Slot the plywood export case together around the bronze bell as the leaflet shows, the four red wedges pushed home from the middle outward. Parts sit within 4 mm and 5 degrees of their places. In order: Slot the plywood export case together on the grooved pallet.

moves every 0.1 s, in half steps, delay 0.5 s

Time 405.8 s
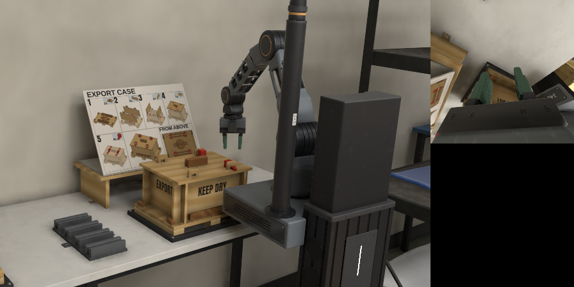C515 R523647769504600494599495488044e551543710

R509574582504526501500
R504588556504518501500
R502590532502512502500
R501572514
R499550504
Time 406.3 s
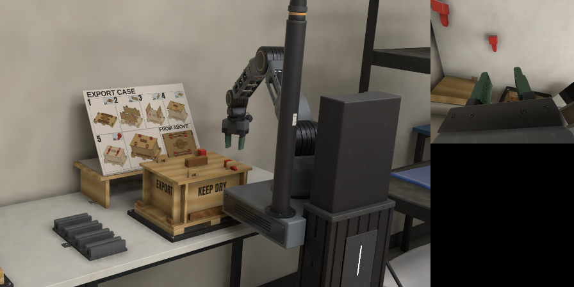C515 R527656797501600498590499457044e550558729

R498524500
hold
hold
R500502498
R500504500500500500494
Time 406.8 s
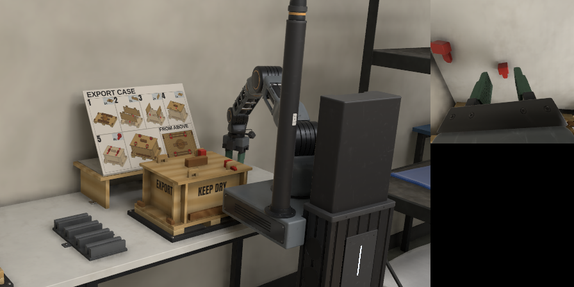C515 R528675808500600499584500446044e549576741

R500512500
R502524500
R502536498
R502542500
R500538500
R500530500
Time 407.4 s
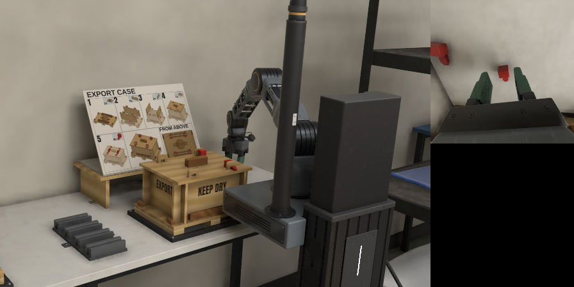C515 R528678808500600500584500446044e549578742

R500516500
hold
R500500500
R500500500500500500462
hold
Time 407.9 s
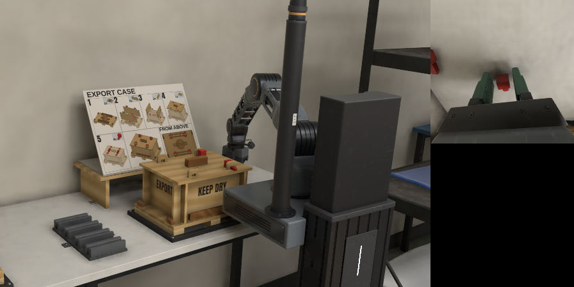C515 R528686808500600500584500446038e548583744

hold
hold
hold
hold
hold
hold
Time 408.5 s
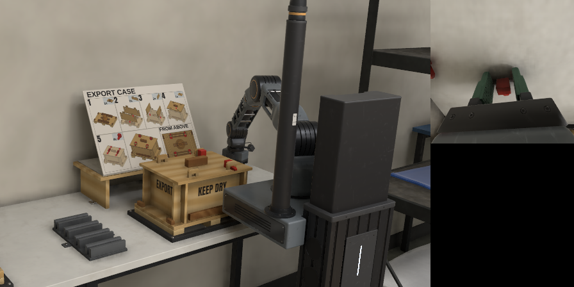C515 R528688808500600500584500446034e548585745

R500484498
R497466494500498500500
R492442477500492500500
R484428458500486500500
R478422437500480500500
R473424422500476498500
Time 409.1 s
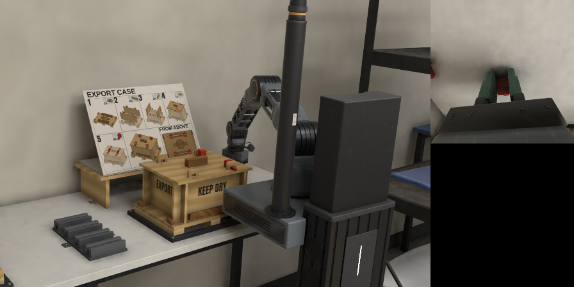C515 R528688808500600500584500446023e548585745

R470426414498474498500
R470426414498474500500
R470426414498472500500
R470426414498472500500
R469428412498472500500
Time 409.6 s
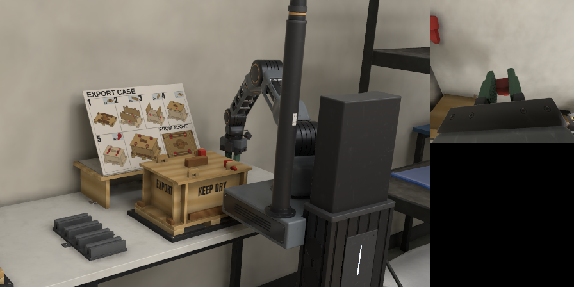C515 R525672798500600501590501456023e548570737

R469432410500474500500
R466438407500472498500
R464444403498472498500
R461450401498472500500
R461456399498470500500
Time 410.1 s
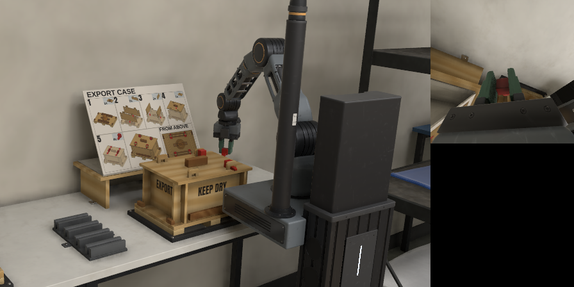C515 R517652775500600500598500479023e547550719

R460464396498470500500
R458470396498470500500
R458478394498470500500
R455484392498470500500
R455490392498472500500
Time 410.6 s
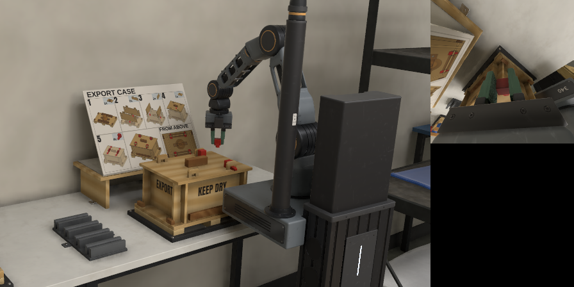C515 R507637751500600501600500504023e551539699

R454496393498472500500
R454500393498472500500
R453500391498472500500
R455500390498472500500
R456506394498472500500
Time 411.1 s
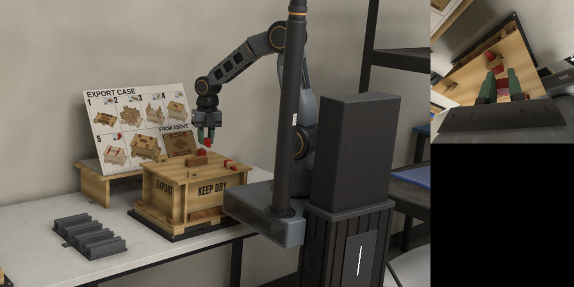C515 R496631723500600500595500530023e555534685

R461528410498476500500
R468548429498480500500
R482552459
R493540483
R499522496
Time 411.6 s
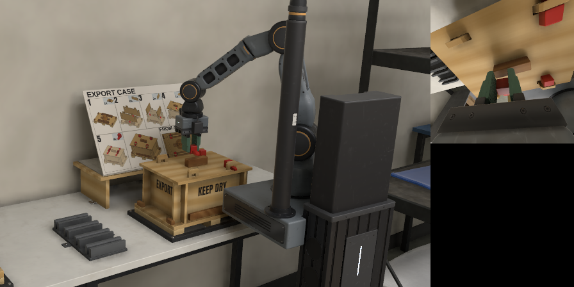C515 R484631695500600500585500553023e553534679

R500508498500498500500
hold
hold
R502504498
R505508495
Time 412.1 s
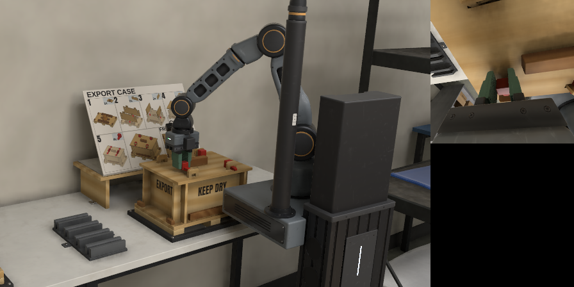C515 R479641683500600499578500562023e544536677

R508508490
R512502488
R514500485
R514500485
R511500484
